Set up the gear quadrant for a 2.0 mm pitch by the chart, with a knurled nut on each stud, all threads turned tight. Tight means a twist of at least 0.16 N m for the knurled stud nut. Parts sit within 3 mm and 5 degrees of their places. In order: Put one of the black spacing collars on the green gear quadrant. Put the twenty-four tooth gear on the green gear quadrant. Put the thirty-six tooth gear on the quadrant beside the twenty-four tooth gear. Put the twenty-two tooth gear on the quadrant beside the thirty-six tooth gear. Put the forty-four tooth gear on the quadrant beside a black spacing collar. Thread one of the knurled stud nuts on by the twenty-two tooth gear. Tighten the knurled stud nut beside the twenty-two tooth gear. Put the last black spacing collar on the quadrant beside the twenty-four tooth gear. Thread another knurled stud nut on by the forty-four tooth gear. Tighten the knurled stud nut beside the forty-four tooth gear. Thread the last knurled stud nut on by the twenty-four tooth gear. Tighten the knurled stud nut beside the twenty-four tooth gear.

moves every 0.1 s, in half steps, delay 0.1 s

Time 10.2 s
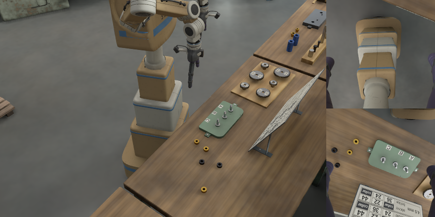C544 R520742557500600500529500596126t500426646i500574647e473644543 L536744637500600500471500404126t500575646i500426647e548663688

R499496504 L499498504
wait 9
R497502503 L497502503
R497514503e504512506 L497514503e499518497
R499530504e503526510 L499530504e499534497
R499542502e504538506 L499542504e501546498
R499550502e509542503 L499550504e503552497
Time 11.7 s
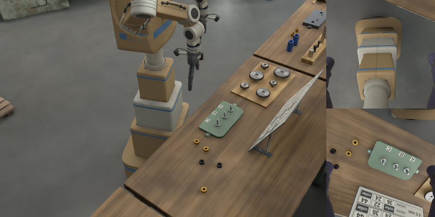C544 R520747557500600500529500596126t500426646i500574647e473647544 L535749637500600500471500404126t500575646i500426647e548667687

R497544503e508540503 L499546504e501548496
R497538503e504538501 L499540504e501542498
R497536503e504540501 L497536503e501540498
R497536503e504540501 L497536503e499540497
R499534504e503538503 L499534504e501540498
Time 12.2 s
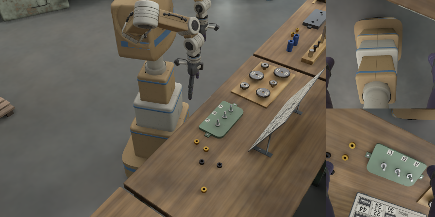C544 R520759557500600500529500596126t500426646i500574647e474658544 L535761637500600500471500404126t500575646i500426647e549680687

R499536504e503538503 L499536504e501542498
R499528504e499534504 L499530504e498536499
R497514503e496524505 L497516503e496524499
hold
hold
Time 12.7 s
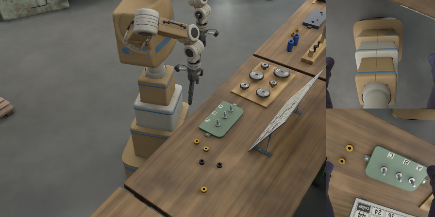C544 R519767557500600500529500596126t500426646i500574647e473666545 L535769637500600500471500404126t500575646i500426647e549689687

L499498502
hold
R499498502
B501498497
B505491488
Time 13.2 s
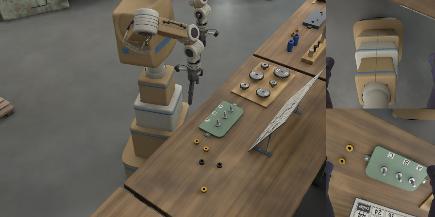C544 R519767557500600500529500596126t500426646i500574647e473667545 L535769637500600500471500404126t500575646i500426647e549689687

B510482476
R499500496 B514474465
B518466455
B522458445
B525452437
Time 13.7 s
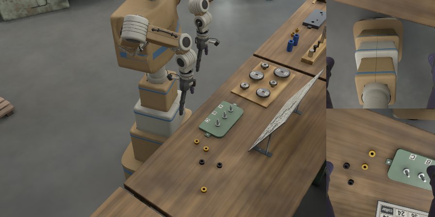C544 R508767537500600500541500591126t500426646i500574647e463667533 L534769614500600500459500409126t500575646i500426647e553689666

B527447430
B528445427
B529441423
B529441423
B529442425
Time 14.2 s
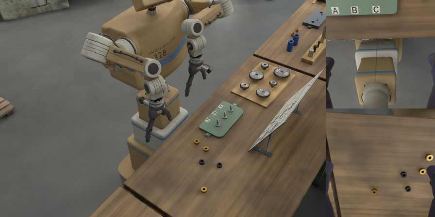C544 R475767497500600500564500576126t500426646i500574647e431667507 L521769565500600500436500423126t500575646i500426647e553689612

B528444427
B526447431
B524453438
B521459446
B517468457
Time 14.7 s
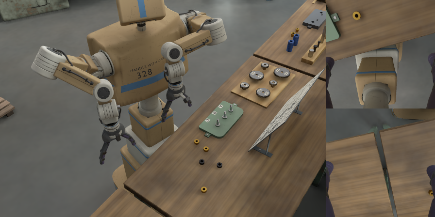C544 R435767470500600500582500558126t500426646i500574647e394666491 L496769524500600500418500442126t500575646i500426647e540689559

B513476468
B508485479
B504493491
hold
hold
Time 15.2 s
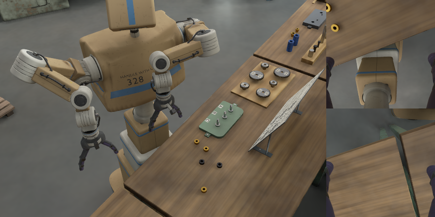C544 R420767464500600500586500550126t500426646i500574647e378666487 L486769512500600500414500450126t500575646i500426647e531689540

hold
hold
L499498502
hold
hold
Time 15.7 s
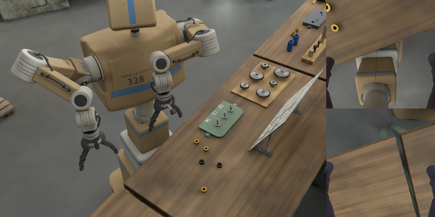C544 R420767464500600500586500550126t500426646i500574647e378667487 L486769512500600500414500449126t500575646i500426647e530689540

hold
hold
L510504501500484500500t500496500i500505500e504498501
L522510497500470500500t500488500i500512500e511496504
L532516494500464500500t500488500i500512500e518498504
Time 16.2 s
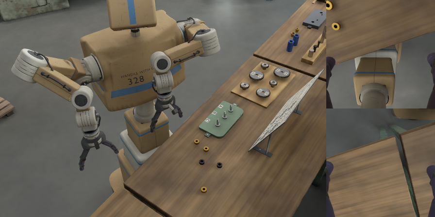C544 R420767464500600500586500550126t500426646i500574647e378667487 L488770512500600500418500443126t500572646i500429647e531689540

L539520492500464500500t500490500i500511500e522500503
L543522492498464499500t500493500i500511500e524500504
L546524490498464499500t500495500i500511500e524504504
L546524490500464500500t500495500i500511500e523502506
L546524490499464502500t500494500i500511500e521502505
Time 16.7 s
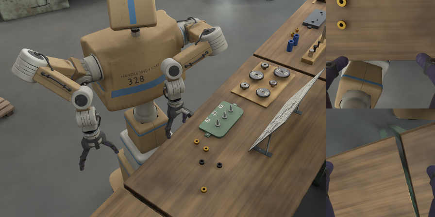C544 R420767464500600500586500550126t500426646i500574647e378666487 L499776508500600500442501419092t500557646i500448647e537689541

L546524488498464499500t500493500i500511500
L546524488498464499500t500492500i500511500
L546524490500466500500t500492500i500512500
L546524490500466500500t500492500i500512500
L546526490500464500500t500492500i500506500
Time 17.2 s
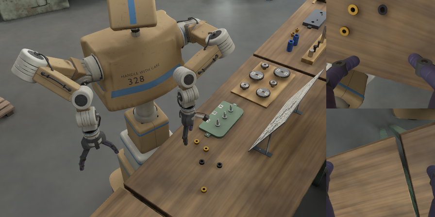C544 R420767464500600500586500550126t500426646i500574647e378667487 L511784504500600501472501404065t500546646i500464647e544692542

L546524490498464499500t500492500i500506500
L544524490498466499500t500489500
L546524490498464499500t500495500i500502500
L546524490500464500500t500492498i500514496
L546524490500464500500t500495500i500501500
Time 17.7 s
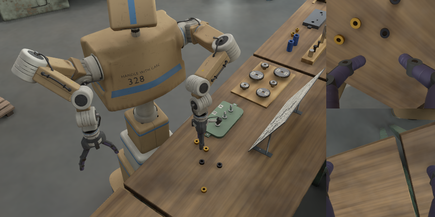C544 R420767464500600500586500550126t500426646i500574647e378667487 L524791501500600500507500400045t500533646i500472647e550699542

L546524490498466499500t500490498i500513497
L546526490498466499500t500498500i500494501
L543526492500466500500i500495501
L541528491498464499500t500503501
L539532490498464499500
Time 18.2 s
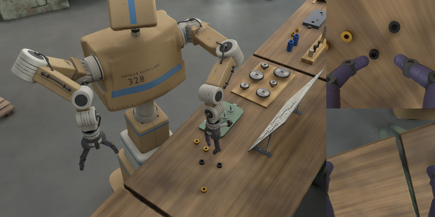C544 R420767464500600500586500550126t500426646i500574647e378667487 L536799497500600501539501408036t500527645i500475646e554706543

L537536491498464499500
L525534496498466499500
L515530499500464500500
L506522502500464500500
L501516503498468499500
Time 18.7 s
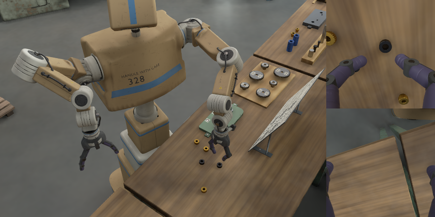C544 R420767464500600500586500550126t500426646i500574647e378667487 L543808495499600501568501427039t500528646i500473647e555715543

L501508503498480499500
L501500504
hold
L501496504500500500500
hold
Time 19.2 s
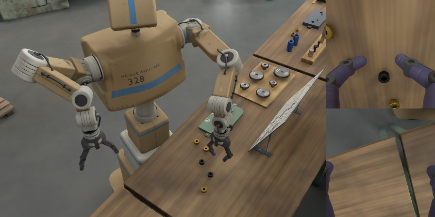C544 R420767464500600500586500550126t500426646i500574647e378667487 L543810495500600500576500436039t500528646i500473647e555717543

hold
hold
L499484502
L497472503
L482464511
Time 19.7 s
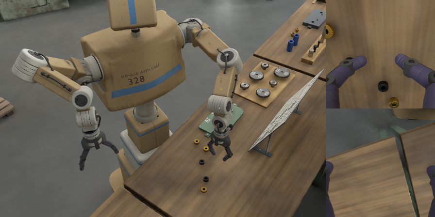C544 R420767464500600500586500550126t500426646i500574647e378667487 L543808494500600500577500436039t500528646i500473647e555717543

L463466517
L440478522e487480494
L423494526e477482488
L430514527
L451528519
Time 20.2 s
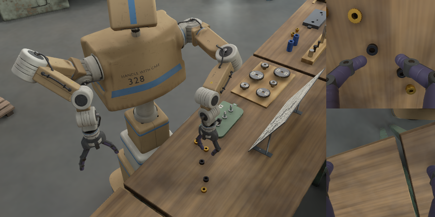C544 R420767464500600500586500550126t500426646i500574647e378667487 L528804499500600500576500436039t500528646i500473647e554711542

L475530511500500500500
L492524506
L499512504
hold
L501498504
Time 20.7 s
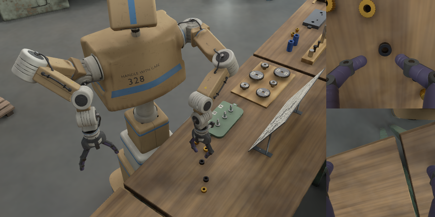C544 R420767464500600500586500550126t500426646i500574647e378667487 L524810501500600500577500436039t500528646i500473647e550716540

hold
L501500503
L503508499
L503520497
L503532497
L504538495
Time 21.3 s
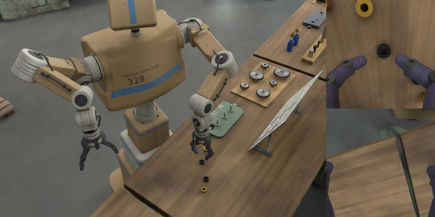C544 R420767464500600500586500550126t500426646i500574647e378667487 L524814500500600500577500436039t500528646i500473647e549717540

L503536497
L502528501t500495500i500504500
L499518502
L501510503t500499500i500502500
Lt500495499i500509498
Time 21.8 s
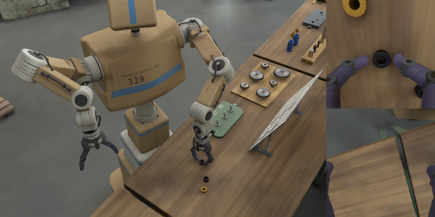C544 R420767464500600500586500550126t500426646i500574647e378667487 L524822499500600500577500436033t500525646i500475647e547724539

Lt500497499i500504499
Lt500492498i500511497
Lt500488497i500515495
Lt500488496i500516494
Lt500489496i500516494
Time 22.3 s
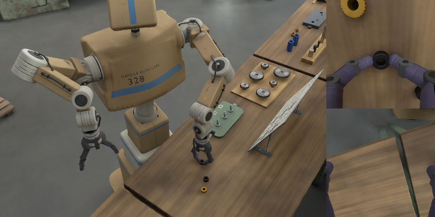C544 R420767464500600500586500550126t500426646i500574647e378667487 L524823499500600500577500436020t500519645i500483645e547724539

Lt500489496
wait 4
L500496506
hold
hold
hold
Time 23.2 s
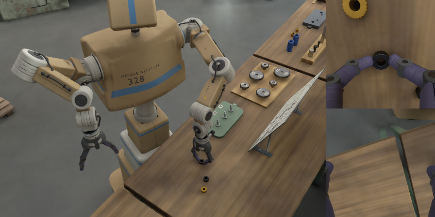C544 R420767464500600500586500550126t500426646i500574647e378667487 L524822499500600500577500436019t500518645i500483645e547724539

L501480503
L501462504
L503444510
L507432517
L522430541
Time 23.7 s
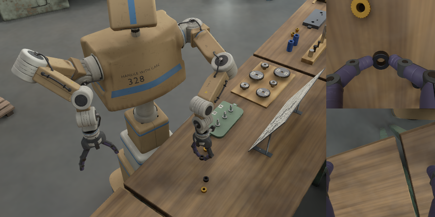C544 R420767464500600500586500550126t500426646i500574647e378667487 L525813500500600500577499436019t500518645i500483645e549719540

L534436569
L544458587e576464549
L548482595
L550494600
L548498599
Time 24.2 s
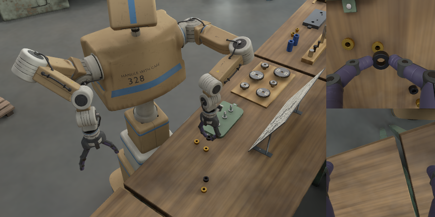C544 R420767464500600500586500550126t500426646i500574647e378666487 L535802520500600499577499436019t500518645i500483645e568709551

L550498602
L550500602
L552500602
L547500597
L541500584
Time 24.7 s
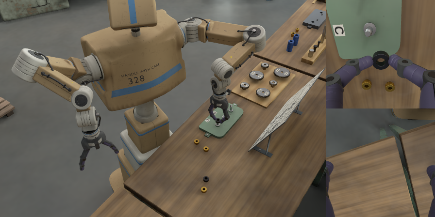C544 R420767464500600500586500550126t500426646i500574647e378666487 L549802546500600499577499436019t500518645i500483645e585710573

L533502571e528498573
L523506550
L515508530
L507506515
hold
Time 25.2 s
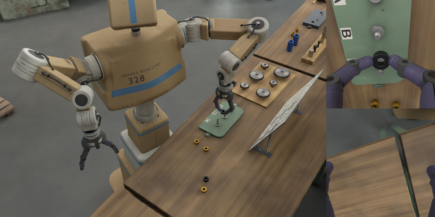C544 R421767464500600500586500550126t500426646i500574647e378666487 L556804561500600500577500436019t500518645i500483645e592711591

hold
hold
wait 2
L497498501
hold
hold
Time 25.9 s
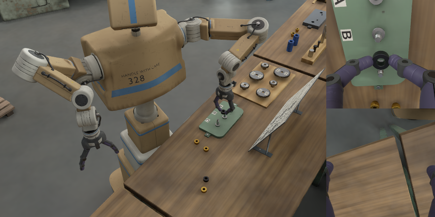C544 R421767464500600500586500550126t500426646i500574647e378666487 L556804561500600500577500436019t500518645i500483645e592711591

hold
L487498489
L474500476
L470502471
L470504471
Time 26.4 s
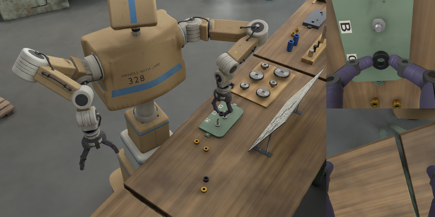C544 R421767464500600500586500550126t500426646i500574647e378666487 L553805557500600500577500436019t500518645i500483645e591711586

L479506480
L490506492
L496504499
hold
hold
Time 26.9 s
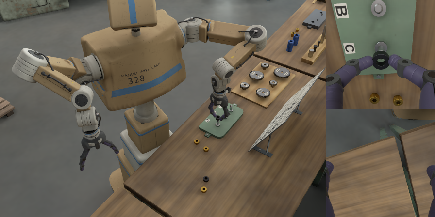C544 R420767464500600500586500550126t500426646i500574647e378666487 L549807553500600500577500436019t500518645i500483645e588713578

hold
L499500502
L499504502
L499508502
L499508502
L499508502
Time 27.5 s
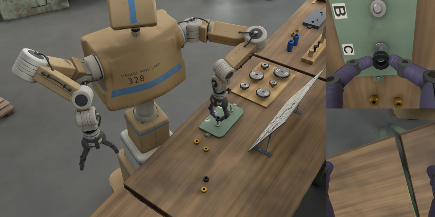C544 R421767464500600500586500550126t500426646i500574647e378666487 L549809553500600500577500436019t500518645i500483645e588714578

L499508502
L499510502
L499510502
L499508502
L499508502
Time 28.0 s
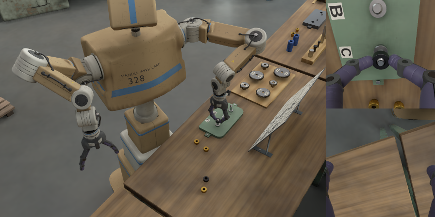C544 R421767464500600500586500550126t500426646i500574647e378666487 L549812553500600500577500436019t500518645i500483645e588716578

L499508502
L499508502
L499508502
L499510502
L499510502
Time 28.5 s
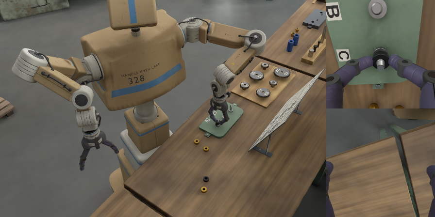C544 R421767464500600500586500550126t500426646i500574647e378666487 L549814553500600500577500436019t500518645i500483645e588718578

L499508502
L499506502
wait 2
Lt500492497i500512496
Lt500497499i500504499
Lt500501500i500499500
Lt500503500i500497500
L499498502
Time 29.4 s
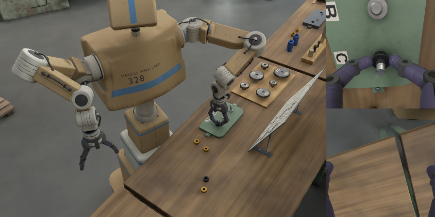C544 R421767464500600500586500550126t500426646i500574647e378666487 L549817553500600500577500436021t500519645i500482645e588720578

hold
hold
Lt500502501i500498501
L499494502i500497501
L499486502t500502501
L499474502
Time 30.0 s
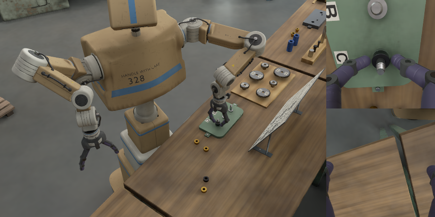C544 R421767464500600500586500550126t500426646i500574647e378666487 L549816553500600500577500436029t500523646i500478646e588720578

L499458502t500501500
Re503500499 L497444501e501456503
L499442502
L499452502
L499472502
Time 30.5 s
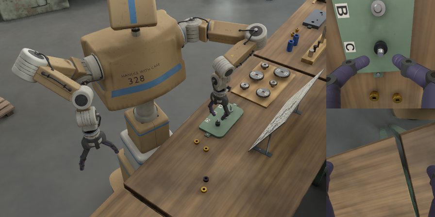C544 R420767464500600500586500550126t500426646i500574647e378666487 L549804553500600499577499436031t500524646i500477646e588711579

hold
hold
hold
B500501501
B498507507
B494519518
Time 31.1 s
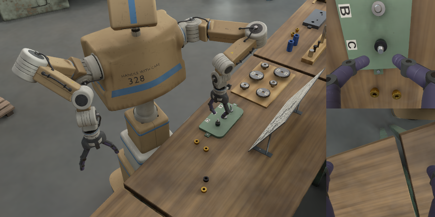C544 R421767464500600500586500550126t500426646i500574647e379666487 L549802553500600500577500436031t500524646i500477646e588709579

B491531530
B488541541
B485547547
B484550549
B485547547
